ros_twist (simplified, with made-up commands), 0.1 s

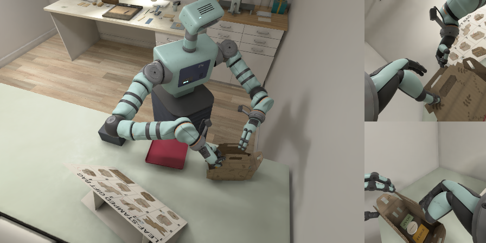R 581 -165 189, 15 77 -62, 93 -32 -17, 0, tips 18 37 68, 14 40 105, 5 37 62. L 579 -75 212, 31 -54 -78, -42 66 -62, 64, tips 13 -1 104, 18 -78 105, 4 -78 105. Base. Camera 834 -521 872, -55 35 -76, 51 86 2

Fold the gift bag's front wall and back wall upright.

right_twist: {linear: {x: 0.000, y: 0.000, z: 0.000}, angular: {x: 0.00, y: 0.00, z: 0.00}}
right_gripper: {position: 0.000}
right_thumb: {thumb_x: 0.000, thumb_y: 0.000, thumb_z: 0.000}
right_index: {index_x: 0.000, index_y: 0.000, index_z: 0.000}
right_middle: {middle_x: 0.000, middle_y: 0.000, middle_z: 0.000}
left_twist: {linear: {x: 0.022, y: 0.000, z: -0.030}, angular: {x: 0.59, y: 0.61, z: 0.62}}
left_gripper: {position: 0.064}
left_thumb: {thumb_x: 0.000, thumb_y: 0.000, thumb_z: 0.000}
left_index: {index_x: 0.000, index_y: 0.000, index_z: 0.000}
left_middle: {middle_x: 0.000, middle_y: 0.000, middle_z: 0.000}
cmd_vel: {linear: {x: 0.000, y: 0.000}, angular: {z: 0.00}}
